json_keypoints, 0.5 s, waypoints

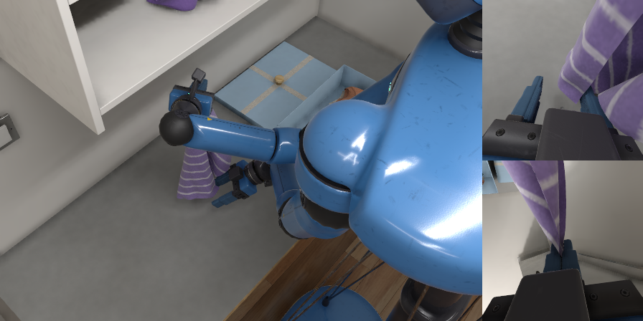R 583 -9 433, 47 -82 -34, 88 47 8, 6. L 504 35 83, 54 60 -59, 74 -67 0, 58. Base. Camera -82 649 1333, 39 -48 -79, -77 -64 1
{"right": {"points": [526.6, 88.8, 473.3, 571.5, -15.1, 431.6, 594.3, -2.8, 433.5]}, "left": {"points": [438.8, -37.0, 154.0, 532.8, 8.5, 83.2, 474.9, 60.8, 82.9]}, "base": [0.0, 0.0, 0.000]}

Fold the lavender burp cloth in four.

{"right": {"points": [526.5, 88.9, 473.4, 573.9, -13.7, 431.9, 591.7, -4.1, 433.4]}, "left": {"points": [436.6, -35.0, 153.5, 530.7, 10.6, 82.9, 472.8, 62.9, 82.6]}, "base": [0.0, -0.1, 0.000]}
